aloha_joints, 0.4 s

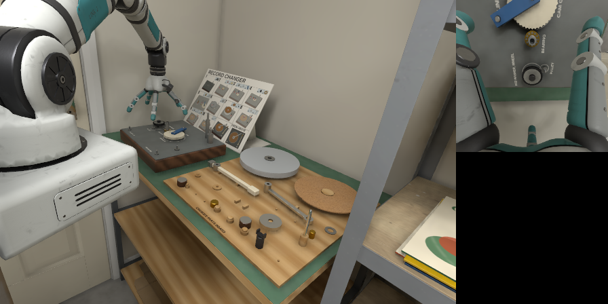R joints -29 58 59 0 63 -76, 675 335 117, 0 0 -100, -25 97 0, 158, tips 0 -115 128, 107 -34 135, 67 92 132, -68 94 130, -108 -35 131. Torso joints 755. Base. Camera -111 -416 436, 81 43 -41, 50 -86 8
[-0.498, 1.008, 1.029, -0.002, 1.106, -1.325, 1.00, 0.000, -0.115, 0.128, 0.107, -0.034, 0.135, 0.067, 0.092, 0.132, -0.068, 0.094, 0.130, -0.108, -0.035, 0.131, 0.755, 0.000, 0.000, 0.000]

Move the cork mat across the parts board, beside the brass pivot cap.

[-0.396, 0.826, 1.246, -0.003, 1.070, -1.388, 1.00, 0.000, -0.114, 0.130, 0.109, -0.035, 0.131, 0.067, 0.093, 0.131, -0.067, 0.093, 0.131, -0.110, -0.035, 0.131, 0.755, 0.000, 0.000, 0.000]
